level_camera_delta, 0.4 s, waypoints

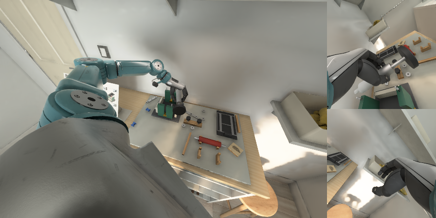R 509 320 -45, 21 88 42, 39 -47 79, 40, tips 15 19 124, 24 74 126, 6 74 125. L 92 434 479, 16 97 -17, -98 17 6, 25, tips 16 -25 125, 25 -65 126, 6 -65 125. Base. Head 51 47. Camera 1503, 0 73 68, 100 0 0

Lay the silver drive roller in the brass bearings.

R500500499500500500499t500499500i500500500m500499500 L444499542498526508485t506460482i496521492m499516493 B500500500
